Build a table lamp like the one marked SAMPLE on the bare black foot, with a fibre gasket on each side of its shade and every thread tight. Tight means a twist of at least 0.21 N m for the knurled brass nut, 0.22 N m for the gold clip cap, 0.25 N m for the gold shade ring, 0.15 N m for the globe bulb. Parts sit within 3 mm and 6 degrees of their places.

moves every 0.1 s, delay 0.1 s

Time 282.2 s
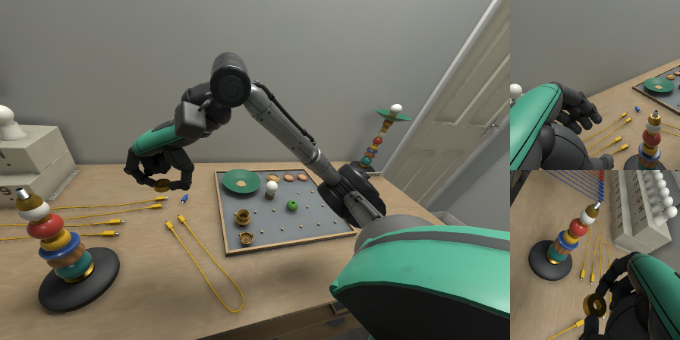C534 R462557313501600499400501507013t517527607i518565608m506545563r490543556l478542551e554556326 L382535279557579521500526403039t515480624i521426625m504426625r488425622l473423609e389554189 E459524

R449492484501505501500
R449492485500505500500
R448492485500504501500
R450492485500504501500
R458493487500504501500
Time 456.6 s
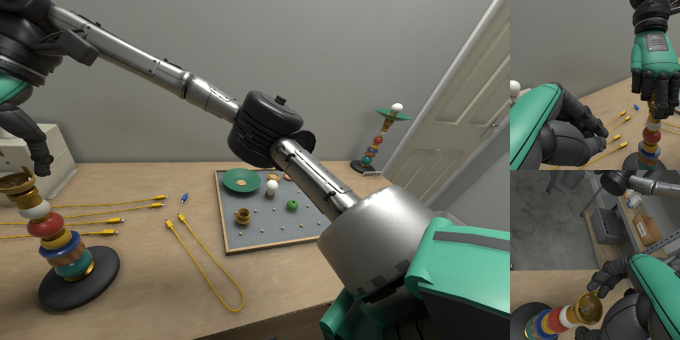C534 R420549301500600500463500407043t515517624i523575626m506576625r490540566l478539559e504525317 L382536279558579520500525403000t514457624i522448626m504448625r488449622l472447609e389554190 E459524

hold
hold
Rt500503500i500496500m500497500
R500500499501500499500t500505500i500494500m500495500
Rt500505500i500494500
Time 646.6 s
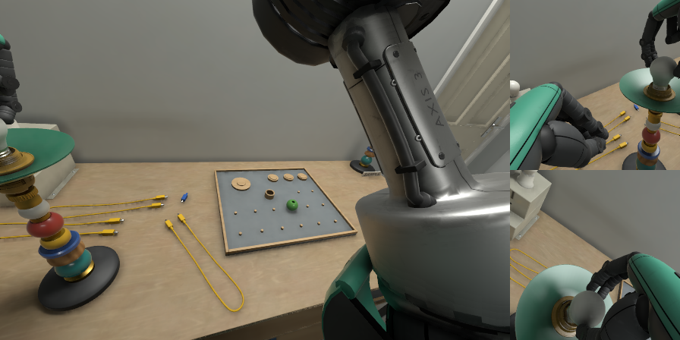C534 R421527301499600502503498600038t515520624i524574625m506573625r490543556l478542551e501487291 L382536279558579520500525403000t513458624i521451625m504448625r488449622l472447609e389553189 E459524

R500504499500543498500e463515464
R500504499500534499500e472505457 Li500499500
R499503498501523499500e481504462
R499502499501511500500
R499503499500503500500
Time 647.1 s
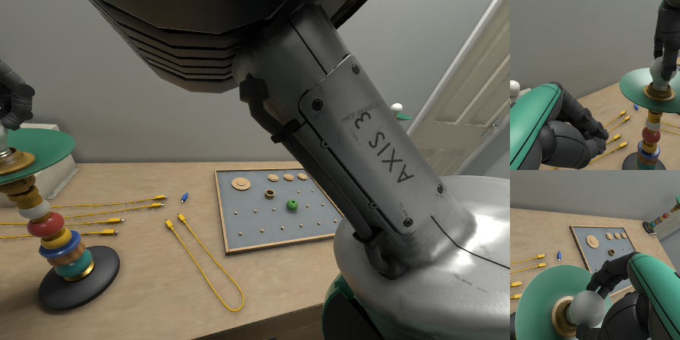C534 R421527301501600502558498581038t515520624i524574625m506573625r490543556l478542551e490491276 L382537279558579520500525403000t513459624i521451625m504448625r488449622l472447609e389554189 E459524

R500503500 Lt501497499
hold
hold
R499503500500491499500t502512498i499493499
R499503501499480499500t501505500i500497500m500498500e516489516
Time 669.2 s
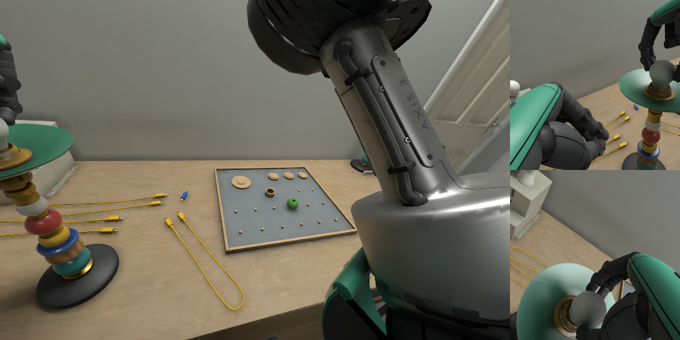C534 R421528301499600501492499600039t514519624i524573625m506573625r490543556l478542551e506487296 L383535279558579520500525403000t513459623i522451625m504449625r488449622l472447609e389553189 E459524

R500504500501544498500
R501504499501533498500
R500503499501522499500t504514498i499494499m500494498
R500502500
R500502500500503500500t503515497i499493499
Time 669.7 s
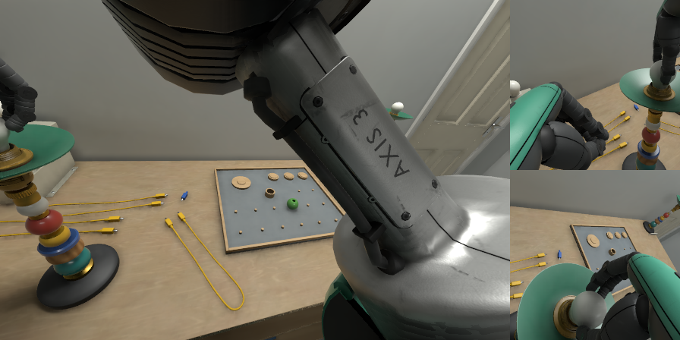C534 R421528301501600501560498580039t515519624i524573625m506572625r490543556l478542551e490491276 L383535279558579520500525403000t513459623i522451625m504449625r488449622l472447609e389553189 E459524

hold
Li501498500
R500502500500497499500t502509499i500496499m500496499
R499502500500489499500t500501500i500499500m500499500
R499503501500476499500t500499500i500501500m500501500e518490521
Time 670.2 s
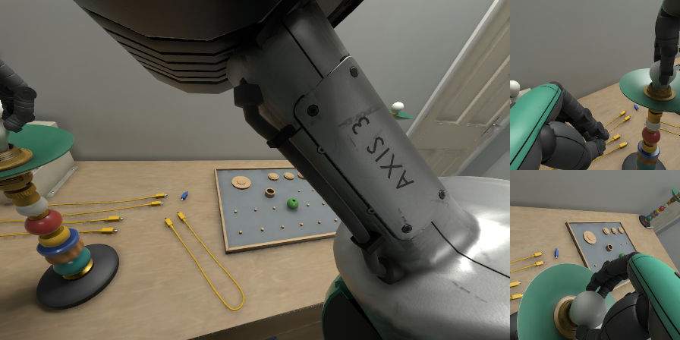C534 R421528301501600501559499580039t515519624i524573625m506572625r490543556l478542551e490491276 L383535279558579520500525403000t513459623i522451625m504449625r488449622l472447609e389553189 E459524

R499503501499458499500t500498500i500501500m500502500e531493545
R499500500499445500500t500498500i500502500m500502500e541496554
R500497500499440501500t500498500i500503500m500502500
R502497499499439501500t499498500i500503500m500503500
R502498499499439501500t499498500m500502500
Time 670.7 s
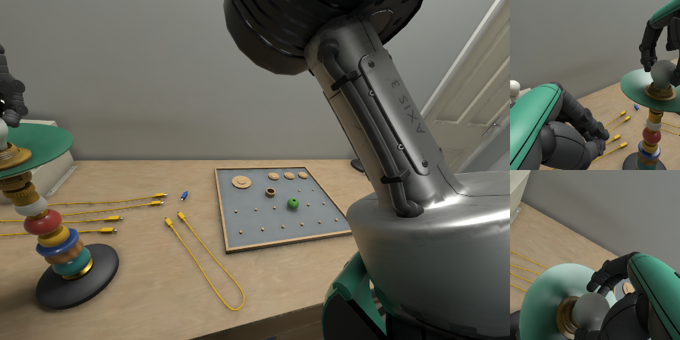C534 R421529301501600501486499599045t515515624i524575625m506575625r490543556l478542551e507487296 L383535279558579520500525403000t513459623i522451625m504449625r488449622l472447609e389553189 E459524

R501499499499440500500t500499500i500502500m500502500r500499501l500499501 Li500498500
R500500500499440500500t500501500r500499502l501498504
R500500501498439500500m500501500r500498506l500499503e519533530
R500499501498439500500r500499504l501498505
R500498500498440500500l500500503
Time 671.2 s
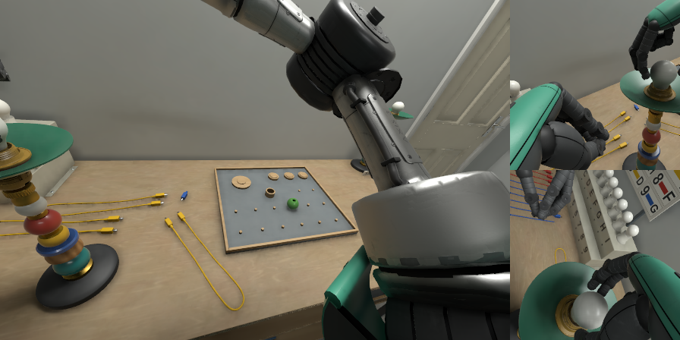C534 R421529300500600501405499531048t515515624i524578625m506578625r490541558l478540554e524500317 L383535279558579520500525403000t513459623i522451625m504449625r488449622l472447609e389553189 E459524

R500500500498439500500r500500502l500500503
R499500501498439500500l500500502e468526497
R499500501498439500500r500500502
R499500499498445500500r500500502l501500501e454504476
R499499498498459500500r500500502l501500501
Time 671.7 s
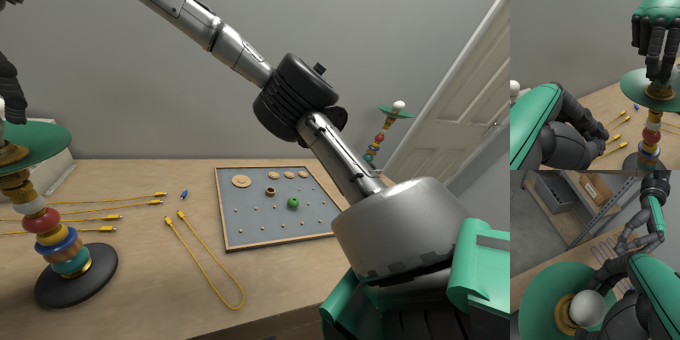C534 R422527301499600500429499429048t515515624i524578625m506578625r490541563l478540558e512513318 L383534279558579520500525403000t513459623i522451625m504449625r488449622l472447609e389553189 E459524

R501499497499475500500r500500502
R501501498500489499500r500500502
R500500500500497499500l500499501
hold
hold
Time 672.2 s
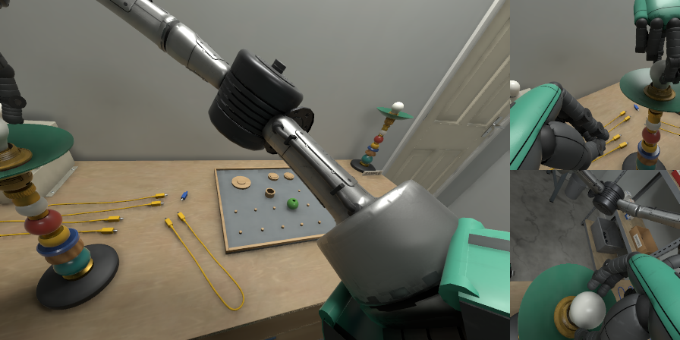C534 R421529301500600498464498407048t515515624i524578625m506578625r490541566l479539559e500514310 L383535279558579520500525403000t513459623i522451625m504449625r488449622l472447609e389553189 E459524

Rt500505500i500496500m500495500
R501500500501500501500i500495500
Rt500505500i500495500m500495500
Rt500499500i500495500m500495500
Rt500506499i499497499m500497499
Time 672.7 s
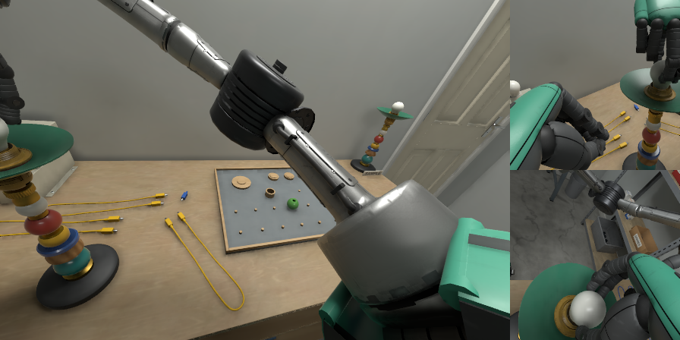C534 R421529301499600499464498407041t515519624i524575625m506574626r490541566l478539560e500514311 L383535279558579520500525403000t513459623i522451625m504449625r488449622l472447609e389553189 E459524

Rt501518496i499492498m500492497r500500498l501501498
Rt503530492i498487497m500488495r500500497
Rt503531491i498486497m500486495l501500497
Rt503531491i498484497m500485495r500500497l501500497
Rr500500497
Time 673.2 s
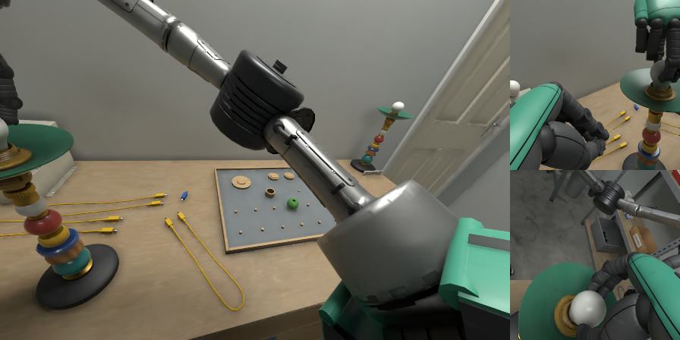C534 R421529301499600499464498407037t515521624i524573625m506572625r490541563l479539557e500514311 L383535279558579520500525403000t513459623i522451625m504449625r488449622l472447609e389553189 E459524

Rl500500498
Rr500500497l500500498
R500500500500502500500
R500501499500508500500r500501497l500501498
R501503499500518500500
R501503500500535500500e535498523
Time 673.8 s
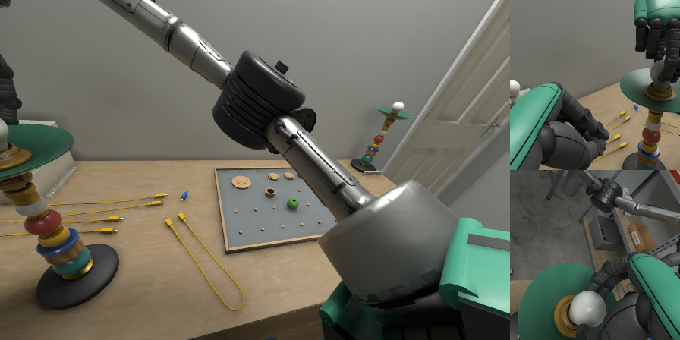C534 R421529301499600499456499410037t515520624i524573625m506572625r490541558l479540553e504514314 L383535279558579520500525403000t513459623i522451625m504449625r488449622l472447609e389553189 E459524

R501503500500549500500r500501498l500501498
R501504500500556500500
R501504500500557500500e540478507
R501504500500557500500r499501499
R501505500501558500500
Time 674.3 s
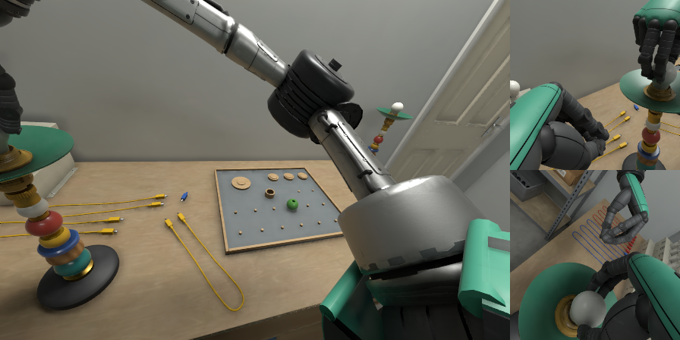C534 R421528301499600500402499479037t514520624i524573625m506572625r490542556l478541551e524505320 L383535279558579520500525403000t513459623i522451625m504449625r488449622l472447609e389553189 E459524

R501505500501558500500
R501505500501557500500e490465474
R500506500501557499500e479468468
R500506500501555499500e471474465
R500505500501543499500t505531490r500501500
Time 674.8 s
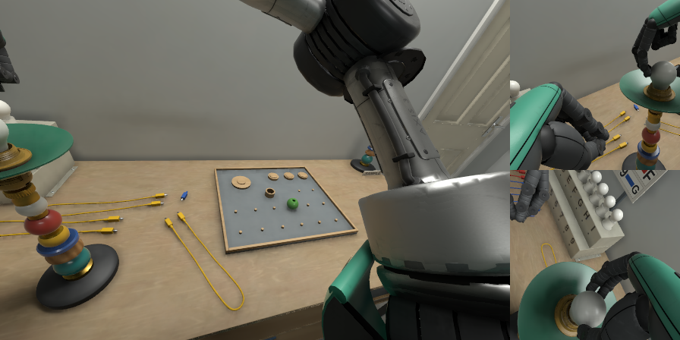C534 R421528301498600500432498574037t514520624i524573625m506572625r490543556l478541551e518488306 L383535279558579520500525403000t513459623i522451625m504449625r488449622l472447609e389553189 E459524

R501505500501528499500
R501505501501514499500
hold
hold
R500505501500512499500
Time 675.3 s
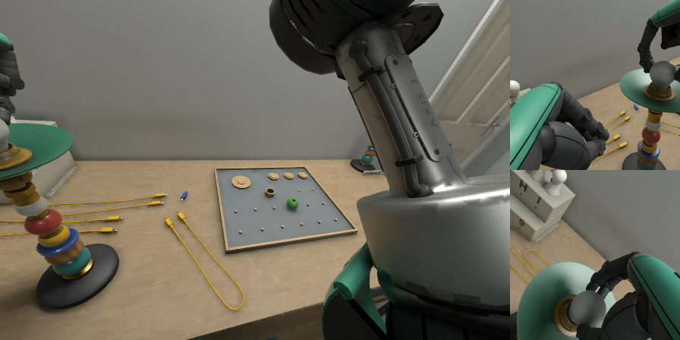C534 R421528301498600502462498592037t515521624i524573625m506572625r490543556l478541551e513486301 L383535279558579520500525403000t513459623i522451625m504449625r488449622l472447609e389553189 E459524

R500505500500523499500
R499505500500528499500
R500505500501528499500e477501479
R500505500501528499500e476505481
R500505500500529499500e473514488
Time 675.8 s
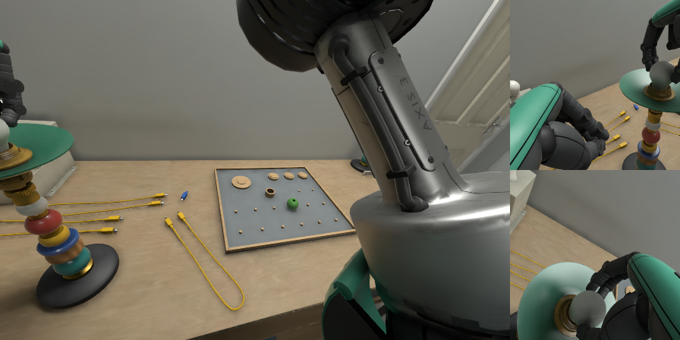C534 R422528300499600502498498600037t515520624i524573625m506572625r490543556l478541551e505486294 L383535279558579520500525403000t513459623i522451625m504449625r488449622l472447609e389553189 E459524

R500505501500529499500e473518490
R500506501500528499500e475511481
R500507501500528498500e478503468
R500507501500527498500e480500461
R500506500501517499500e487501473
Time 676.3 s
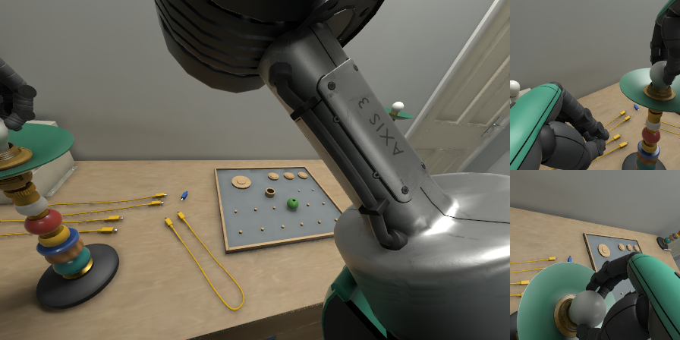C534 R422528301501600501552499585037t515520624i524573625m506572625r490543556l478541551e491490279 L383535279558579520500525403000t513459623i522451625m504449625r488449622l472447609e389553189 E459524

Re495501490
R500506502500501499500
hold
hold
R499504501500492499500t504524494i499488497m499489497e506497508
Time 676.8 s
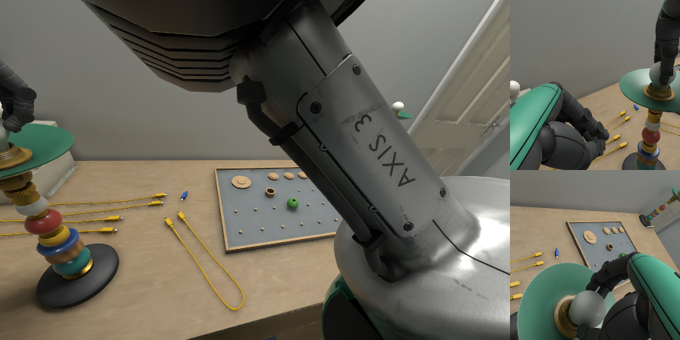C534 R422528301500600501560499580037t515520624i524573625m506572625r490543556l478541551e490491277 L383535279558579520500525403000t513459623i522451625m504449625r488449622l472447609e389553189 E459524

R499503501500480499500t501508499i500496499m500496499e514493519
R499504502500463499500t499499500i500501500m501500500e527493539
R499503502500448499500t499499500m501501500e537498553
R499501501499440500500t500499500i500502500m500502500
R500499500499439501500t500499500i500503500m500502500
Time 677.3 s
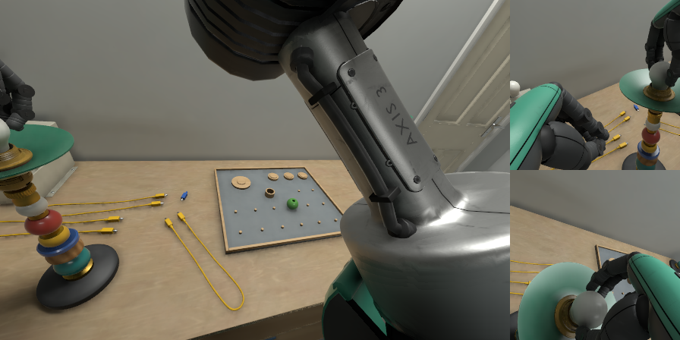C534 R421529301501600502515498599041t515517624i524574625m507574625r490543556l478541551e500488291 L383535279558579521500525403000t513459623i522451625m504449625r488449622l472447609e389553189 E459524

R501498499499439501500t500497500i500504500m500504500r500499501l500499501
R501498499499439500500r500499502l501498503
R501499500499439500500r500498506l501498505
R501499501499439501500t499500500r500499504
R501499501499439501500t500501500r500497504e516534525 Li500498500
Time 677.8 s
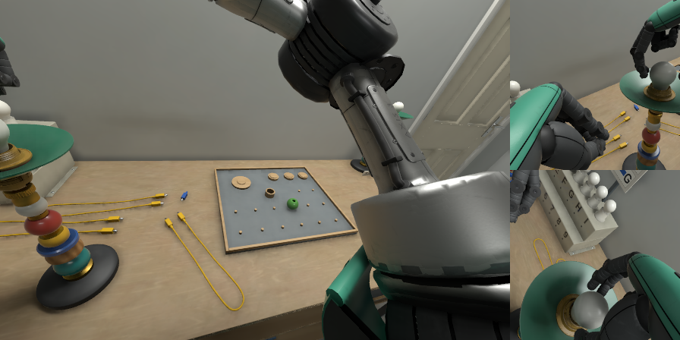C534 R421529300500600501412500548049t515514624i524578625m507578625r490541560l479539555e523501317 L383535279558579520500525403000t513459623i522451625m504449625r488449622l472447609e389553189 E459524

R500498501499439501500r500498503l500501503
R500498500499439501500r500499503
R500499501499439501500r500500502l500500503
R499499501499439500500r500500502e460517488
R499499500498441500500r500501502
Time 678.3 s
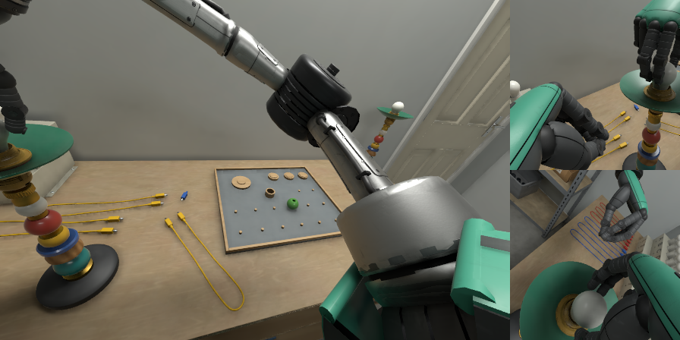C534 R421529301499600500412499453048t515515624i524578625m507578625r490539564l478540558e518513321 L383535279558579520500525403000t513459623i522451625m504449625r488449622l472447609e389553189 E459524

R500499498498454500500e459498475
R500502499499470500500
R500499500500486500500
R501499500500495500500
hold
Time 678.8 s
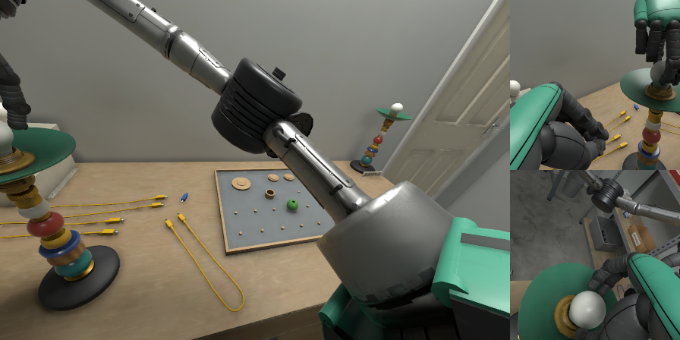C534 R421530301499600498463498407048t515515624i524578625m507578625r490540566l478539559e501515312 L382536279558579520500525403000t513459623i522451625m504449625r488449622l472447609e389553189 E459524

hold
R499500499t500503500i500497500m500497500
Rt500505500i500495500m500495500
R500500499500501500500i500495500m500495500
Rt500499500i500495500m500495500
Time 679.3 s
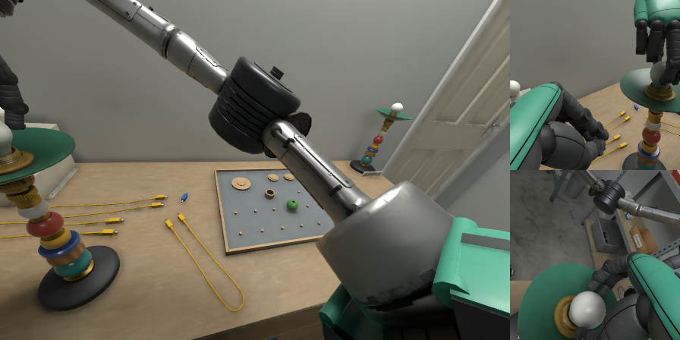C534 R421530301499600498464498407042t515518624i524575625m507574625r490540566l478539559e500515311 L382536279558579520500525403000t513459623i522451625m504449625r488449622l472447609e389553189 E459524

Ri499500500m500495500
R500500500t501511499i499495499m500495499r500500499l501500499
Rt502525495i499490498m499491497r500500497l501500497
Rt503534491i499485497m499487495
Rt502527493i499487497m499489496r500500497
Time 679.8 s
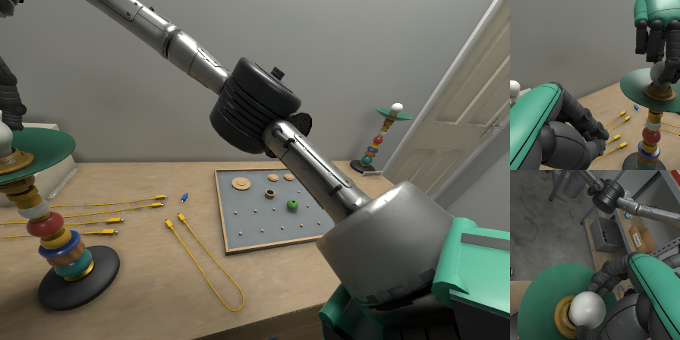C534 R421530301499600498463498407038t515519624i524573625m506572625r490540564l479539558e500515311 L382536279558579520500525403000t513459623i522451625m504449625r488449622l472447609e389553189 E459524

Rt502527493i498485497m500487496r500500497l500500498
Rm500486495l501500498
Rt503528492r500500497l501501498
R500500500500502500500t503529492i498485496r500500497l500501498
R501502500500511500500t503530491i498484496l500500498
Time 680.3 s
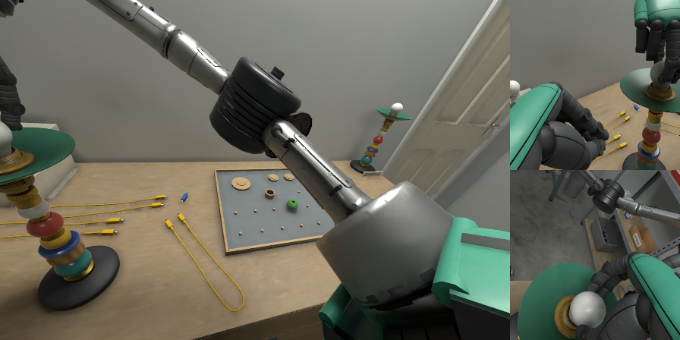C534 R421530301499600498462498407037t515520624i524572626m506572625r490540560l479540554e500515311 L382536279558579520500525403000t513459623i522451625m504449625r488449622l472447609e389553189 E459524

R501503500500521500500t503531491m500485495r500501497l500500498
R501503500500526500500t503532490i498484496l500501498e526499518
R501503500500528500500
R501503500500528500500
R500503500500528500500t505532491r499501499l500501499
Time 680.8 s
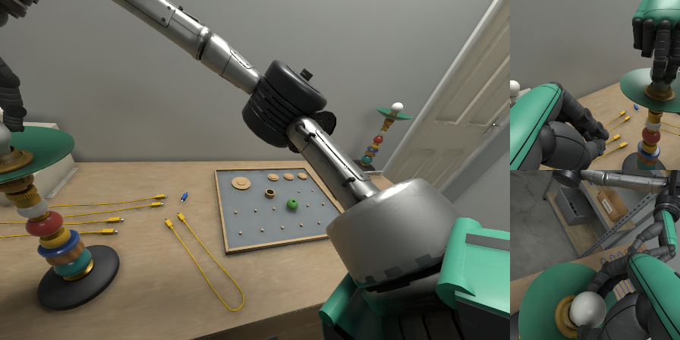C534 R421530301499600499429498429037t513520624i524572625m507572625r490541557l478541551e510515318 L383536279558579520500525403000t513459623i522451625m504449625r488449622l472447609e389553189 E459524

R501504500500527500500
R501504500500527500500e520490505 Le499500500
R500504500500528499500t506532490r500502499e518488502
R501504500500528499500e515487500
R501504500501528500500e513485498
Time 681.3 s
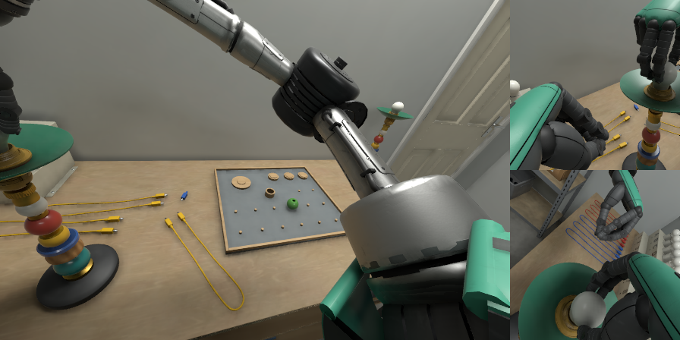C534 R421529301498600499404498472037t514520624i524572625m507572625r490543556l478542551e521510321 L383535279558579520500525403000t513459623i522451625m504449625r488449622l472447609e389553189 E459524

R501505500501528500500e510484496
R501505500500528499500e506484494
R501505500500528499500e503483492
R501505500501527499500
R501505500501527499500 Li501498500
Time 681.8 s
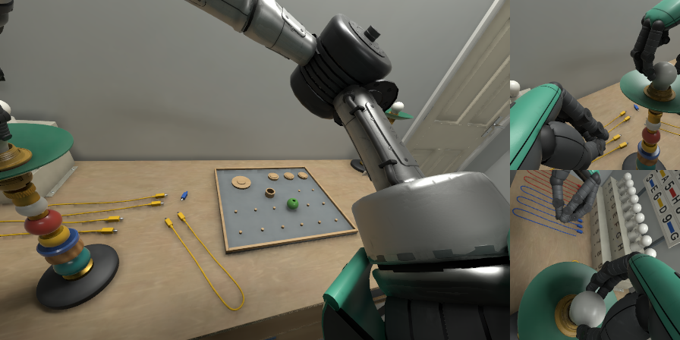C534 R421529301497600500402497522037t514520624i524572625m507572625r490543555l478542551e526501318 L383535279558579520500525403000t513459623i522451625m504449625r488449622l472447609e389553189 E459524

R501505500500528499500
R501505500500527499500
R501505500501521499500t508531490i498483496m499484494
R500500501500490500500
R500500501t511531491m498483494
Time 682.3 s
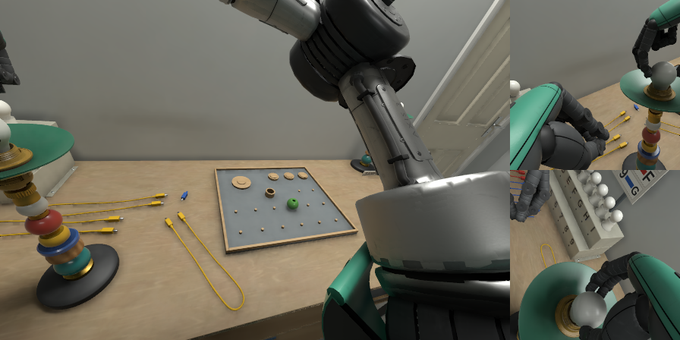C534 R421529300498600502418497557037t511520624i525572625m507573625r490543555l478542551e523494313 L383535279558579520500525403000t513459623i522451625m504449625r488449622l472447609e389553189 E459524

hold
hold
Rt503532490m500486495
R500502499500505499500
R500505498501513499500e494490491
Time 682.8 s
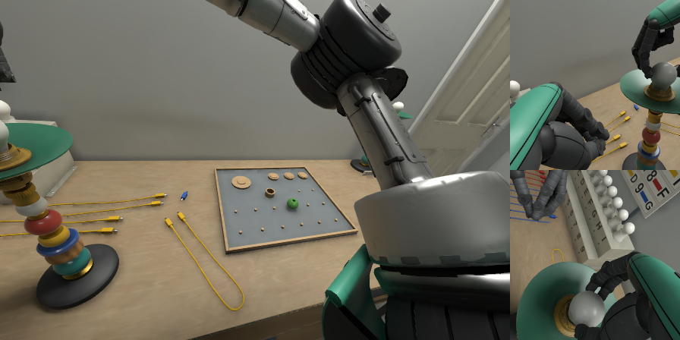C534 R421529301497600500411497546037t517520624i524572625m505571625r490543555l478542551e524497315 L383535279558579520500525403000t513459623i522451625m504449625r488449622l472447609e389553189 E459524

R500506498501518498500e491488488
R500506498501519498500e490489488 Li500498500
R500506500500515499500
R500506500500509499500t511531490m500484494
hold
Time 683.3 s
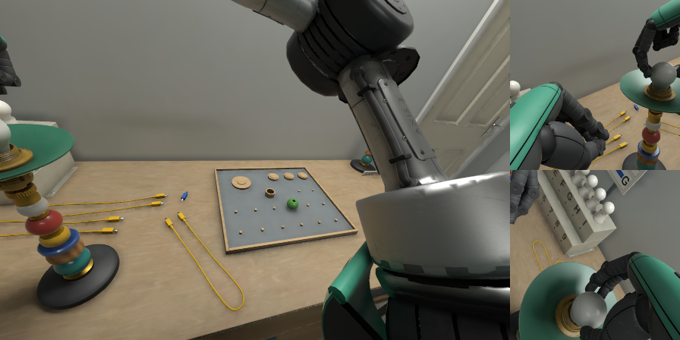C534 R421529300498600502426497568036t510521624i525572625m506573625r490543555l478542551e520492310 L383535279558579520500525403000t513459623i522451625m504449625r488449622l472447609e389553189 E459524

R500506500500501499500t513531490i496483495m499483494
hold
hold
R500506500499507499500t513532490m499484495
R500506500500512499500
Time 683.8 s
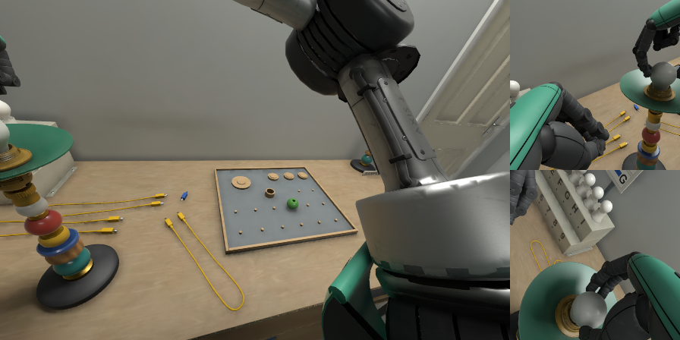C534 R421529300498600502427497568037t511520624i524572625m506572625r490543555l478542551e520492310 L383535279558579520500525403000t513459623i522451625m504449625r488449622l472447609e389553189 E459524

R500506500500509499500
Rt515532490m500484495
hold
hold
R499500500500500500500t517532490
hold
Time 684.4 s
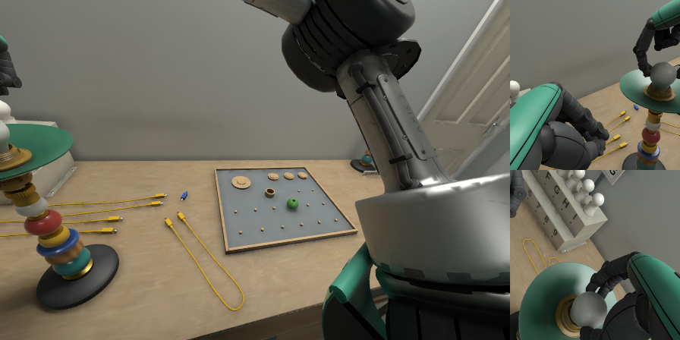C534 R421529300498600502433497574037t510520624i524571625m506572625r490543555l478542551e519491309 L383535279558579520500525403000t513459623i522451625m504449625r488449622l472447609e389553189 E459524

hold
R500501500t517533489
R500500500500500500500
hold
hold
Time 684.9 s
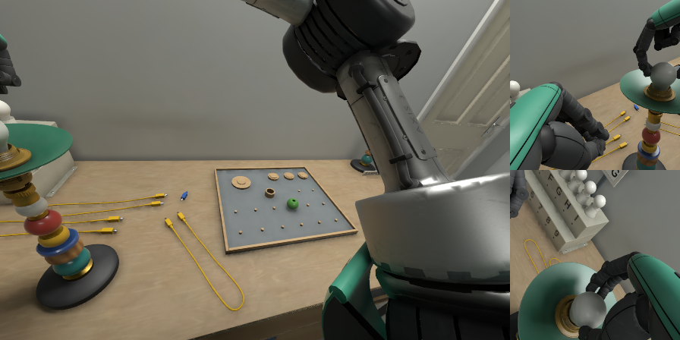C534 R421529300498600502431497572037t512520624i524571625m506572625r490543555l478542551e519492309 L383535279558579520500525403000t513459623i522451625m504449625r488449622l472447609e389553189 E459524

R499500499
Rt517533489
R500502500500501499500t510517497i498491499m500492498
R500505500500497499500t499500500i500500501m500499500
R500506500500495499500t500499500i500501500m500501500
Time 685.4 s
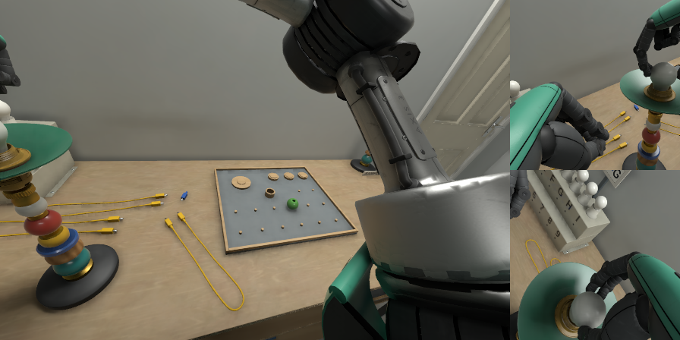C534 R421529300499600502430498571038t513519624i524572625m507572625r490543555l478542551e520492310 L383535279558579520500525403000t513459623i522451625m504449625r488449622l472447609e389553189 E459524

Rt500499500i500501500m500502500
Rt500499500i500502499m500502500
R501501499t500498500i500502500m500502500
R501500499t501492500i500508500m500508500r500498504l500498503
Rt502489500i500512500m500512500r500499503
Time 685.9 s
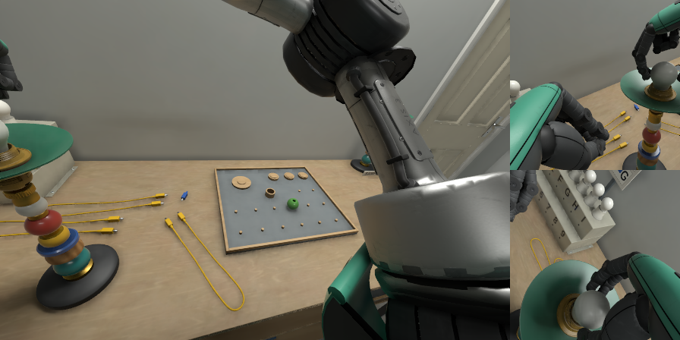C534 R421530300499600502427498568043t512517624i524575625m506575625r490543555l478542551e520493310 L383535279558579520500525403000t513459623i522451625m504449625r488449622l472447609e389553189 E459524

Rt502492500i499509500m500509500r500498507l501498506
Rt502497500r500499504l500500504
Rl501500502
R500492500t501497500i500504500m500504500r500500502l500500502
R500480500r500500502
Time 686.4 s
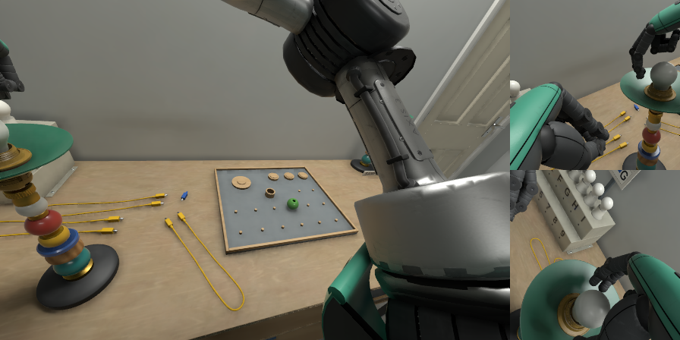C534 R421530300499600502427498568063t515507624i523585625m506586625r490541562l478540557e520493311 L383535279558579520500525403000t513459623i522451625m504449625r488449622l472447609e389553189 E459524

R507470501r500500502
R518466503r500500502l500500501e515489497
R531472506l501500501
R542483508499500500500
R547491510r500500501
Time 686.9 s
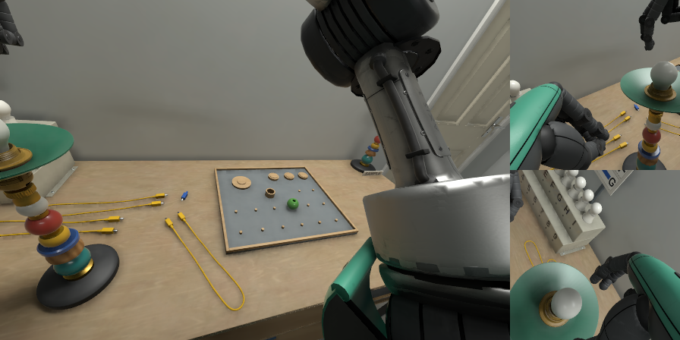C534 R428517302499600502427498568070t515504624i524589625m506589625r490541565l478540559e526489310 L383535279558579520500525403000t513459623i522451625m504449625r488449622l472447609e389553189 E459524

R548495511l500499501e543505511
R548495510e543506508
R549495509499500498500e542510507
R549495510e540513505
R548495511e540514503
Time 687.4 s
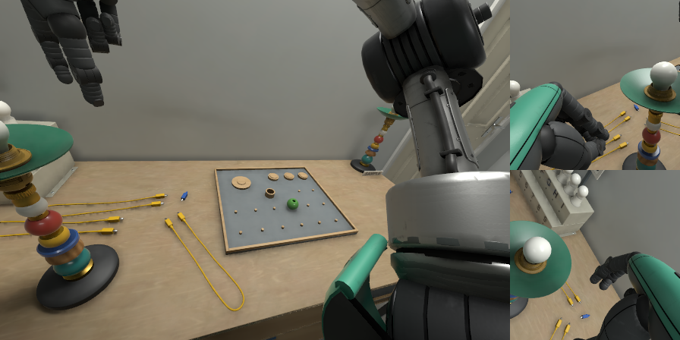C534 R453513307499600500427499568070t515504624i524589625m506589625r490541566l479539560e549493316 L383535279558579520500525403000t513459623i522451625m504449625r488449622l472447609e389553189 E459524

R543495509e535513501
R534496506
R522498504
R509499502 Li500498500
hold
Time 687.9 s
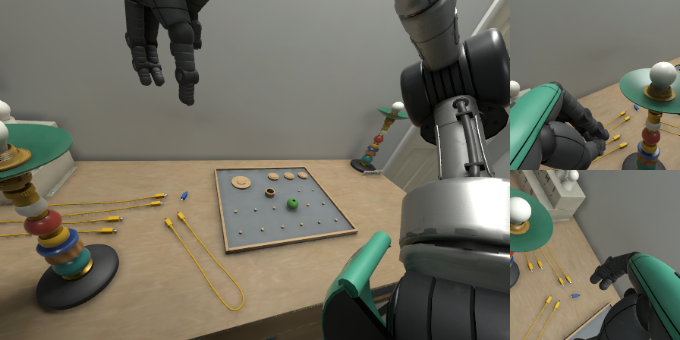C534 R474511311499600500427500568070t515504624i524589625m506589625r490541566l479539560e566499316 L383535279558579520500525403000t513459623i522451625m504449625r488449622l472447609e389553189 E459524

hold
hold
Lt501501500i501494501m500497501r500497500l500497501
Lt500514502i502482503m500486502r499487501l498487502
Lt500529501i503470502m500478501r500477501l499475501
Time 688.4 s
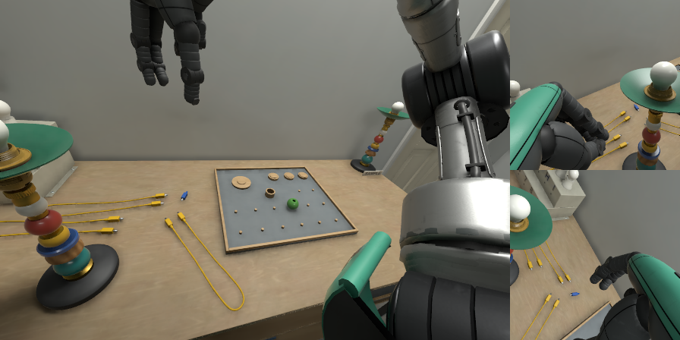C534 R474511311500600500427500568070t515504624i524589625m506589625r490541566l479539560e565499316 L383535279558579520500525403000t513459623i522451625m504448625r488448622l472446610e389553189 E459524

Lt501531500i501466501m500476500r500475500l500474499
Lt501521499i499478498l501484499
Li498489497m500488499r500489499l502489498
Lt500502500r500493499
Li499499499
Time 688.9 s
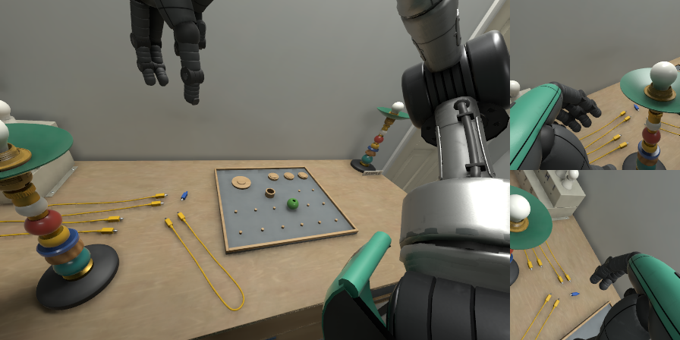C534 R474511311500600500427500568070t515504624i524589625m506589625r490541566l479539560e565499316 L383535279558579520500525403059t514492624i522416627m504420626r487420622l472417610e389553189 E459524

Lt501499500
Lr500499500
hold
Li499501500
hold
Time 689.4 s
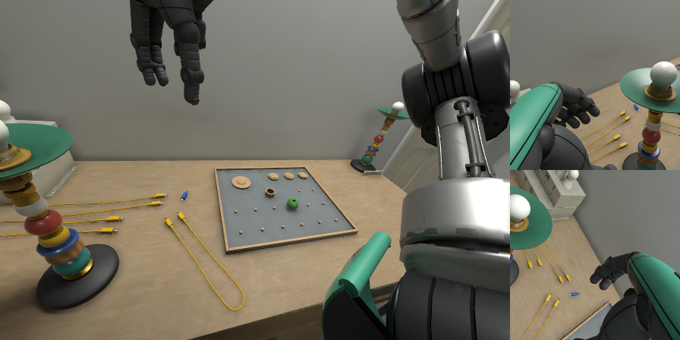C534 R474511311500600500427500568070t515504624i524589625m506589625r490541566l479539560e565499316 L383535279558579520500525403061t515491624i522415626m504416625r487415621l473413609e389553189 E459524

hold
hold
hold
hold
